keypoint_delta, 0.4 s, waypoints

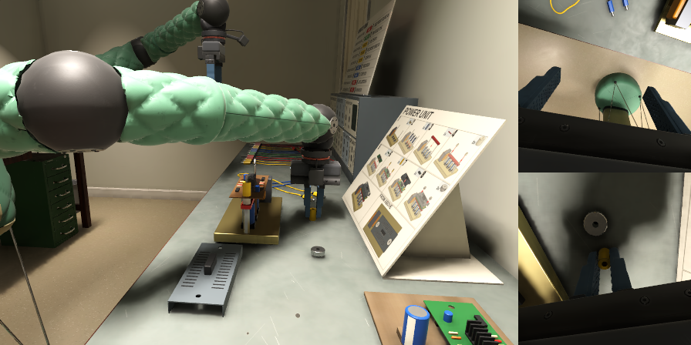R 131 286 770, 0 100 0, 100 0 -9, 15. L -128 2 1031, 0 100 0, -4 0 -100, 110. Camera 1107, 0 24 97, 100 -1 0

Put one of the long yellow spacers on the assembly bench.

R501500500483500502513500498 L501500500499501500499501500
